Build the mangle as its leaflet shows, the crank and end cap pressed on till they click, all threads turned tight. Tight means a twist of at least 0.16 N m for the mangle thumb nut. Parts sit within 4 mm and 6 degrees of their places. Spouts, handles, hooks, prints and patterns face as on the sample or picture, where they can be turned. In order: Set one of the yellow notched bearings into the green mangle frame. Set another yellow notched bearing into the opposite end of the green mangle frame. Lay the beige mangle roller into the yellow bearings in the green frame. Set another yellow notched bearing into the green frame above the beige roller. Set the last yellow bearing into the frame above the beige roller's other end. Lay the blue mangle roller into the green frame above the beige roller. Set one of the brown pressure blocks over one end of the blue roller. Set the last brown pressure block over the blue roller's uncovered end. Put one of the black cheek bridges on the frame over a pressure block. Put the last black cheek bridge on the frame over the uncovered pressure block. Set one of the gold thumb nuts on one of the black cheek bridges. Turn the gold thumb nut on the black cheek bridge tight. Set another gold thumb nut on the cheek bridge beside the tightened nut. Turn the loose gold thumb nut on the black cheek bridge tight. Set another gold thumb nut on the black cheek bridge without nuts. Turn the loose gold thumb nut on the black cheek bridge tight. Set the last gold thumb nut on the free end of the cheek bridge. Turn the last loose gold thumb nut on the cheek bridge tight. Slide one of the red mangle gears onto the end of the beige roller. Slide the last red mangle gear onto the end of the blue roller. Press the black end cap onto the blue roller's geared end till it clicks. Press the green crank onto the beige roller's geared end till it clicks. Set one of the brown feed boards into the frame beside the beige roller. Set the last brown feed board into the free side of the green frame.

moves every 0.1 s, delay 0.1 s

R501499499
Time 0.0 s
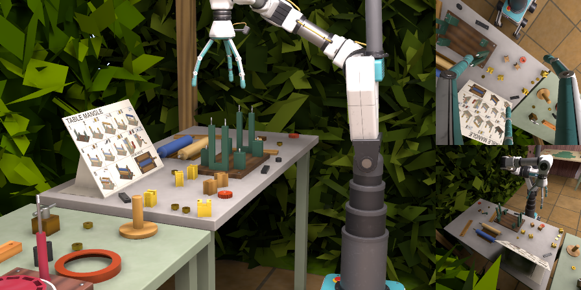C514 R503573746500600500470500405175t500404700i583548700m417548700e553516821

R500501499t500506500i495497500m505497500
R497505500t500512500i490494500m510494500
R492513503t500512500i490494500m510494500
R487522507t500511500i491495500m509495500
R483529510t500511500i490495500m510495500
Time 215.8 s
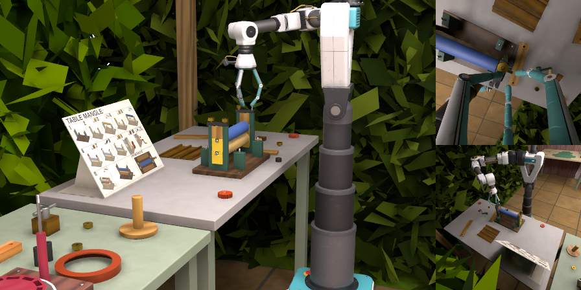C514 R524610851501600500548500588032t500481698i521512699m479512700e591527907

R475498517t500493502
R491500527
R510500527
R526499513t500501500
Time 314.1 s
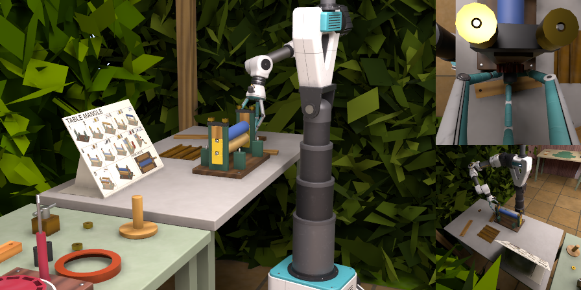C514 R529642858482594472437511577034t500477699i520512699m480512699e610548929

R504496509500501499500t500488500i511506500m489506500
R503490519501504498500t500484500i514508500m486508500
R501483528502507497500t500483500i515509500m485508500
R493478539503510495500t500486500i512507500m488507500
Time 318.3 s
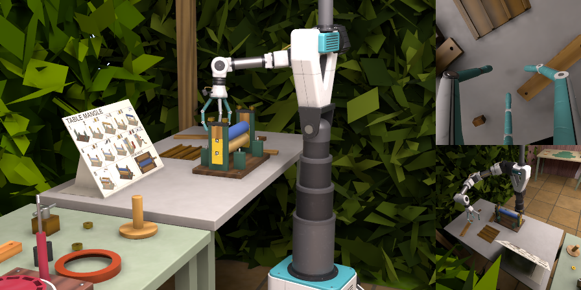C514 R491650918495599491486508599084t500451699i542524699m458524699e585569926

R462505542505513496500
R461506543506515496500
R464504541506513497500
R468503536505511498500
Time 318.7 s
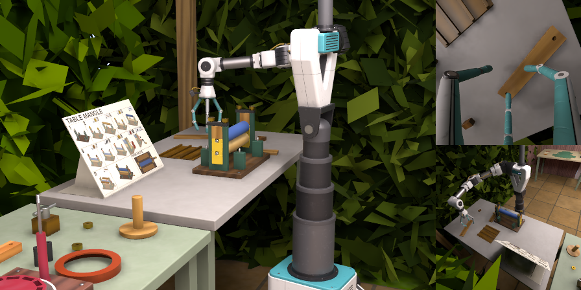C514 R480652931499600496499504600084t500451699i542524699m458524699e569568920

R477505527504508498500
R485508518503505499500
R493508509
R497505504
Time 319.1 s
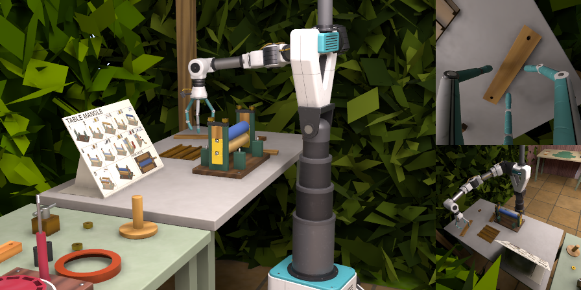C514 R473655939500600499507501600084t500451699i542524699m458524699e558568914

hold
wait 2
R501499498
hold
hold
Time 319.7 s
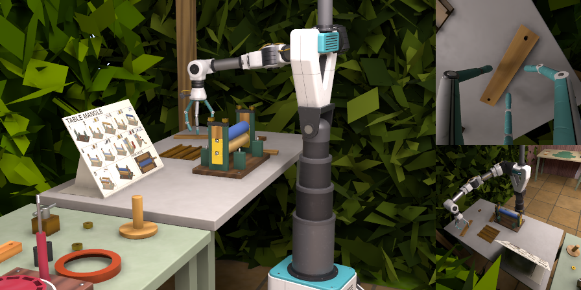C514 R473656939500600500507500600084t500451699i542524699m458524699e558568914

hold
hold
hold
R501498499
R501497499
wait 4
R501505498
R501511498
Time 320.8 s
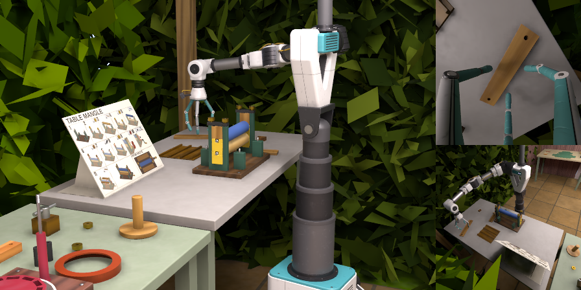C514 R473655939500600500507500600084t500451699i542524699m458524699e558568914

R501517497
R501517498
R501511498
R501505498
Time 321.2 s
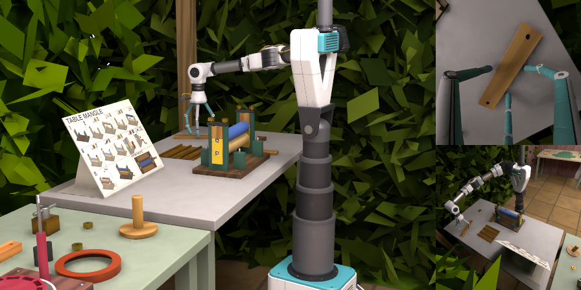C514 R473661939500600500507500600084t500451699i542524699m458524699e557571913

hold
Rt500503500i498499500m502498500
Rt500509500i493496500m507496500
Rt500512500i490494500m510494500
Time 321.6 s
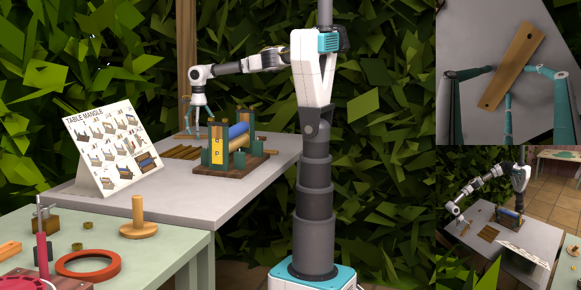C514 R473662939500600500507500600082t500453699i541524699m459524699e557571913

Rt500512500i490494500m510494500
Rt500501500i498499500m502499500
Rt500504499i495496499m505497499
Rt500506499i493495498m507495498
Rt500508499i492494498m508495498
Rt500508499m507495499
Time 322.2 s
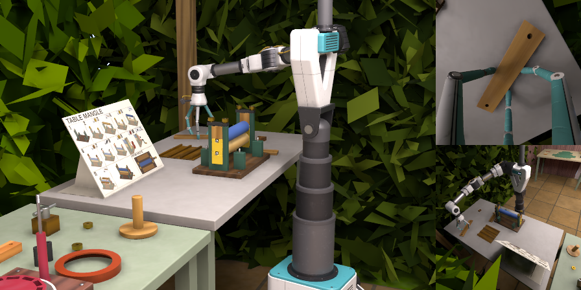C514 R473662939500600500507500600063t500461699i532519699m468519699e557571913

Rt500508499i494494499m506495499
Rm505494499
Ri494493499m504494499
hold
R501495498
R501489498
R505479491
R511470480501498501500i496493499
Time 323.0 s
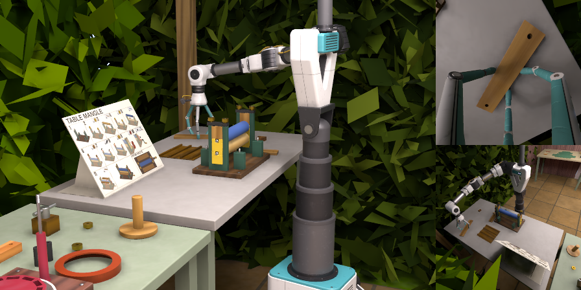C514 R473660939500600500507500600063t500461699i532519699m468519699e558570914

R519461467501495501500
R525456458501494501500
R528454452500493501500
R529454449500493501500m503494499
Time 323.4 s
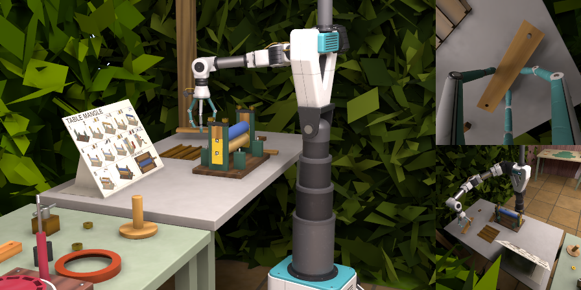C514 R479649929499600501502499600063t500461699i532519699m468519699e570565922

R529453448500493500500
R529452448500493500500
R529452449500493500500
R529452449500493501500
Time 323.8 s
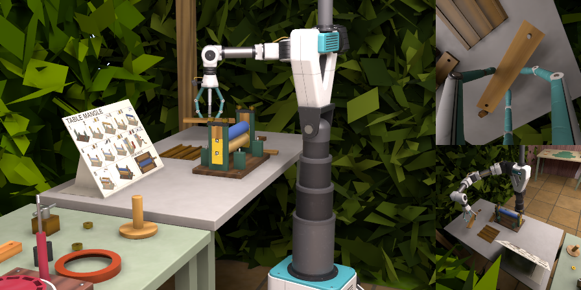C514 R488634913497600502494498600063t500461699i532519699m468519699e579560926

R529454449500492501500
R530455447500492500500
R531458446500492500500
R532461445500493500500m502494500
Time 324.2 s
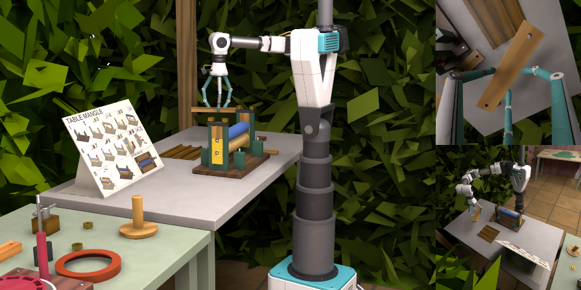C514 R498619897495600502485497599063t500461699i532519699m468519699e583555928

R533464444500493500500
R534468442500493500500
R535472441500493500500e496488500
R536476440500493500500
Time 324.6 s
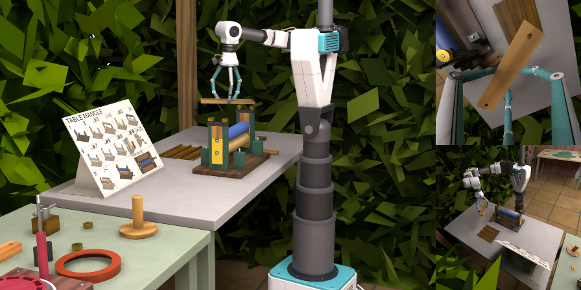C514 R509608879494600503477496597063t500461699i532519699m467518699e583551928

R537479439501493501500
R538482438501493501500
R538484438501493501500e477482492
R538485437500493500500e473475490
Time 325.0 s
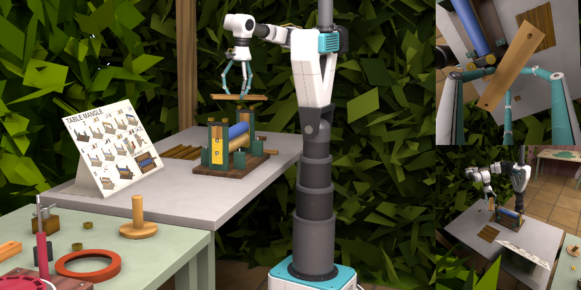C514 R523601857492600504469494595063t500461699i532519699m467518699e576547926

R538487437500492500500e466472484
R536488436501491500500
R531493437502487501500
R523499439503483502500
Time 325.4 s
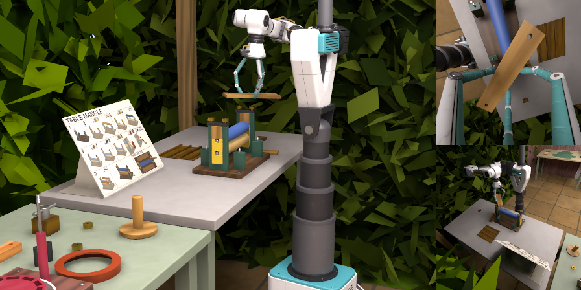C514 R533597840491600504461493592063t500461699i532519699m467518699e561538918

R514506444503479502500
R504512453504477502500
R496517462504477502500
R490520470505476503500
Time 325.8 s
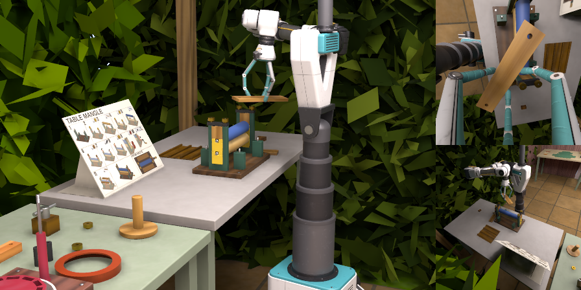C514 R537600822487599506441488580063t500461699i532519699m467518699e543536904

R486523475505476503500
R483525479505476503500
R481531481506476502500
R480539483506477502500
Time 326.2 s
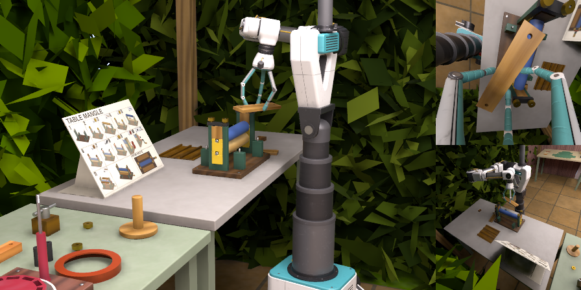C514 R532607815482598508423481561063t500461699i532519699m467518699e535539896

R482546485506480502500
R486552488504484502500
R491549492503489502500
R495541495
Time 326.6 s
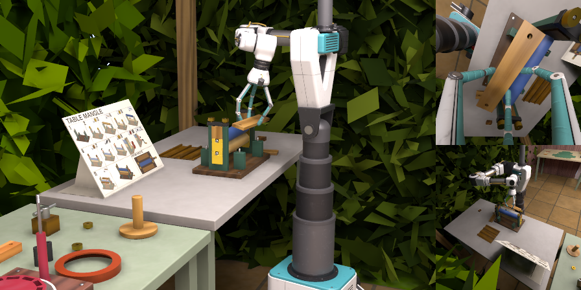C514 R526623810479597509412477541063t500461699i532519699m467518699e531547891

R498528497501497501500
R500516498
hold
R500502498
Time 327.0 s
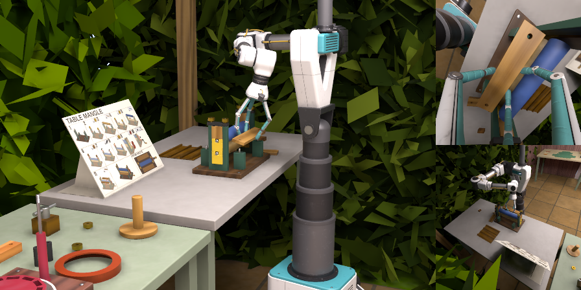C514 R525632810477597510411475537063t500461699i532519699m467518699e530552890

Ri497493500m503494499
hold
hold
hold
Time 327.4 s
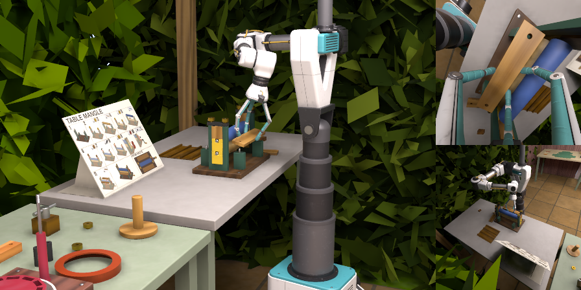C514 R525633809477597510411475537063t500460699i532519700m467518699e530552890

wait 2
R500501499499499499500
R500504499
R500507499
R501508499
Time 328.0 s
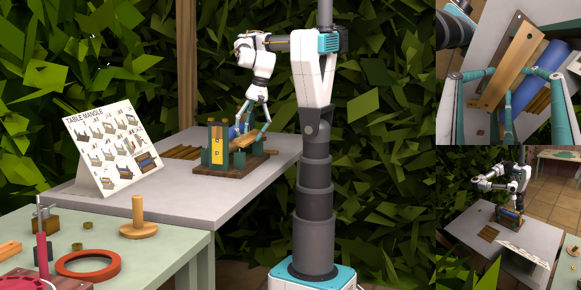C514 R525634809478597508410476537063t500460699i532519700m467518699e531553890

R501509499
R501509499
R500510499
R500509498
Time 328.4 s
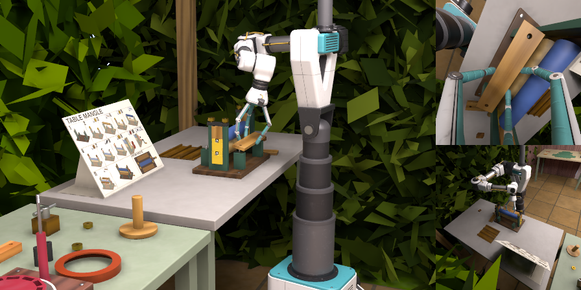C514 R525637810478597509410476537063t500460699i532519700m467518699e531555890

R500507498
hold
hold
hold
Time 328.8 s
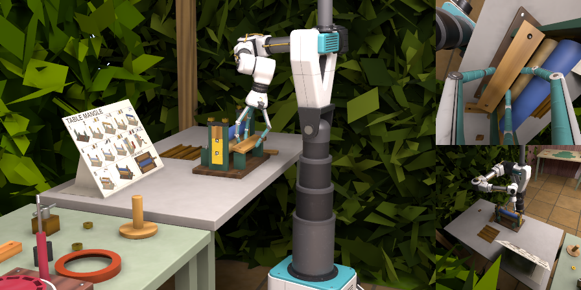C514 R525639809478597508410477537063t500461699i532519700m467518699e531556890

Rt500507499i497495499m502496499
Rt500502500i499498500m501499500
Rt500499500i501500500m499500500
Rt500498500i501500500m499500500
Rt500498500i502500500m498500500
Rt500498500i503501500m497501500
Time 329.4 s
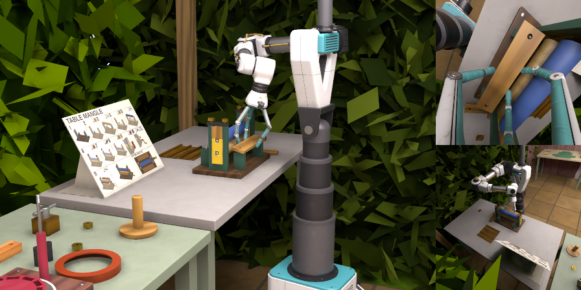C514 R525639809478597508410477537066t500459699i533520700m467520699e531556890

Rt500496500i505502500m495502500
Rt500498500
Rm498501500
Rm499501500
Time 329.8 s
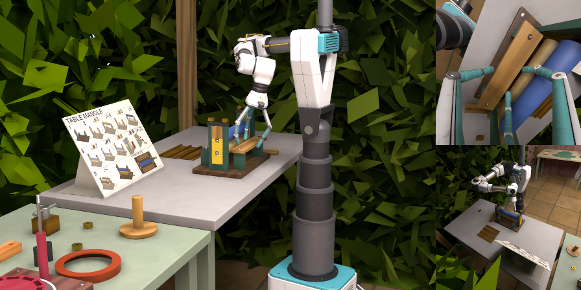C514 R525639809478597508410477537075t500456699i538522700m462521699e531556890

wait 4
R500500499
hold
hold
R500493499
R500484499t500498500i502501500m498501500
R500469502500502500500
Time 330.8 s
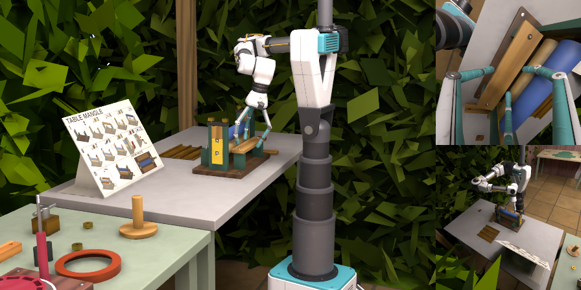C514 R525638810478597508410477537075t500456699i538522700m462522699e531555890

R499457506499505500500i502501500
R498450516497511500500
R496449524496517500500
R495451531495522500500
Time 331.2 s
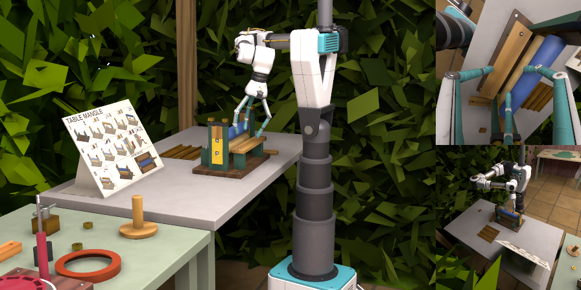C514 R525625813479597508413477544079t500454699i540523700m460523699e535547896

R495453534495524499500
R495454534495525499500
R495455534495525499500
R495457535495525500500
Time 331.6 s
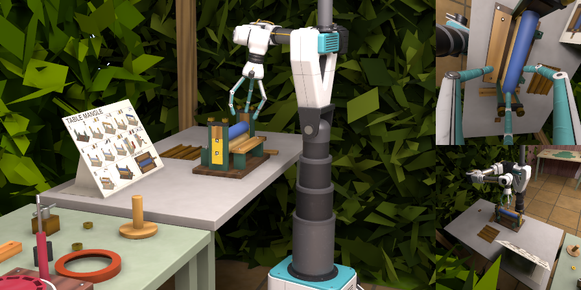C514 R523610824481598507428481566079t500454699i540523700m460523699e546540908

R494459537495525500500
R494463538495525500500
R494467540495525499500
R494472542496525499500
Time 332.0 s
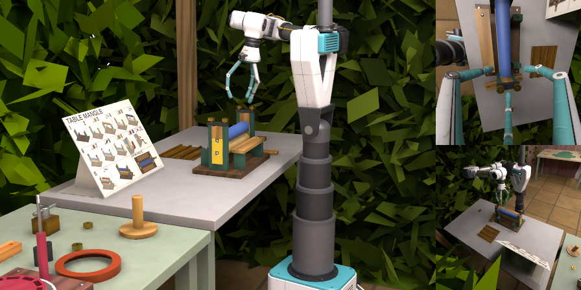C514 R521597836484598506449486585079t500454699i540523700m460523699e559535917

R493476545496524499500
R492481547496525499500e545496521
R492485549496525499500
R492491551497525499500
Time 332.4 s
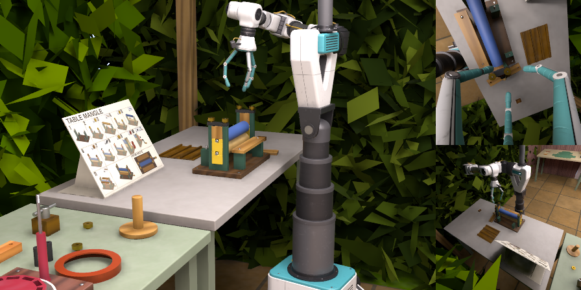C514 R518589854487599504478493597079t500454699i540523700m460523699e573534924

R492495553497525499500
R492500555497524499500
R492503555497525499500
R493506551497525499500
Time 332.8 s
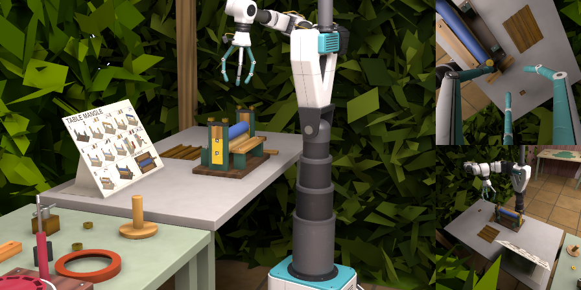C514 R516588869489599504502497600079t500454699i540523700m460523699e585536928

R494509546498525499500
R497513537498524499500
R499517529498524499500
R502521520498525499500
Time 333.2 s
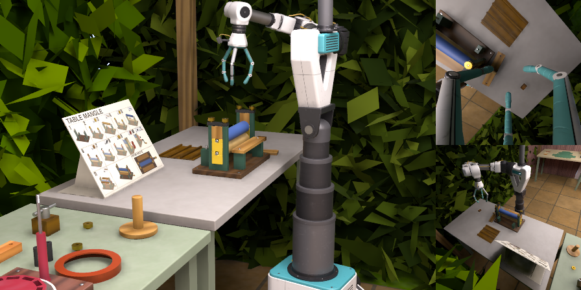C514 R514592884492600503530500595079t500454699i540523700m460523699e592539930

R505525512498525499500
R508530501498525499500
R511535491498525499500
R514540481498525498500e506515501
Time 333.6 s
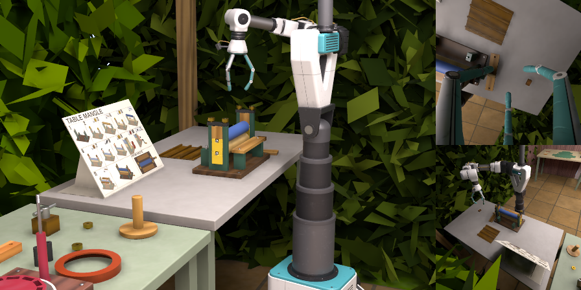C514 R516601888494600502556502583079t500454699i540523700m460523699e595544931

R517543473498525498500e503515500
R519546466498525498500
R520548462498525498500
R520550461499525498500
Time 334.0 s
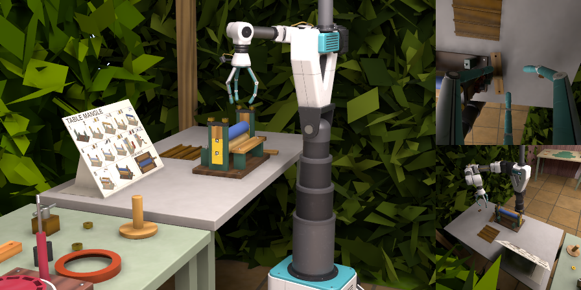C514 R522617879497600501579502561079t500454699i540523700m460523699e595549931

R520552462499524498500
R519555465499522498500
R516558469499519499500
R513559476499515499500
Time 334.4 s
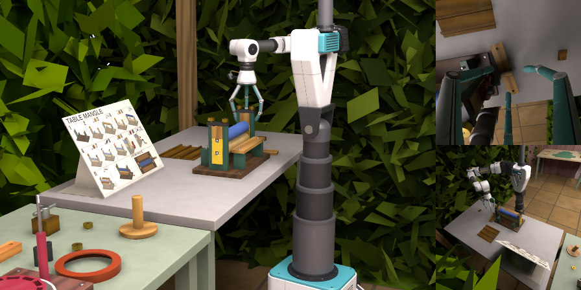C514 R529635868499600501592500539079t500454699i540523700m460523699e591558930

R509557482499510499500e498527495
R506548489500506500500
R503537494500503500500
R501522496
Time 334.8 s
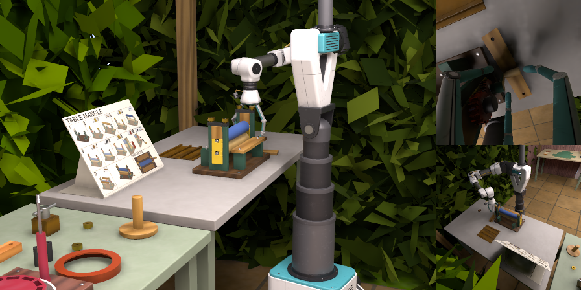C514 R531651863500600500595500530079t500454699i540523700m460523699e590567928

R500511498
R500504499
hold
hold
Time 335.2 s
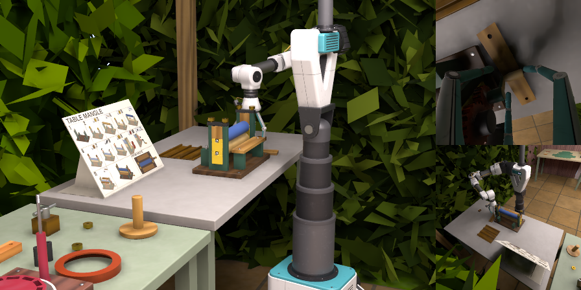C514 R531656863500600500595500530079t500454699i540523700m460523699e590568927

hold
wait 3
R500504498
R501510498
R501516498
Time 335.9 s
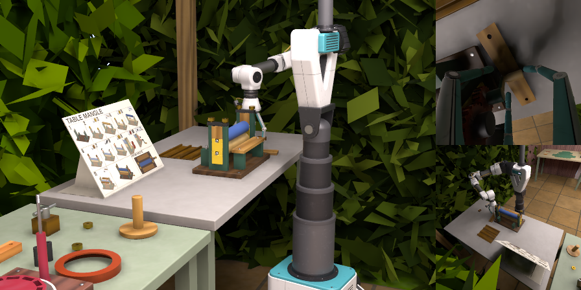C514 R531657863500600500595500530079t500454699i540523700m460523699e590569927

R501516498
R501512498
hold
hold
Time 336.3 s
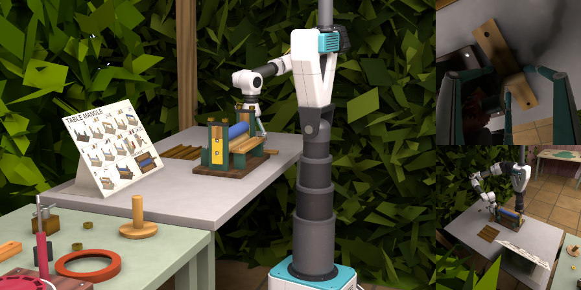C514 R531661863500600500595500530079t500454699i540523700m460523699e590571927

Rt500503500i498498500m502499500
R500499499t500508500i493495500m507496500
Rt500512500i490494500m510494500
Rt500501500i499499500m501499500
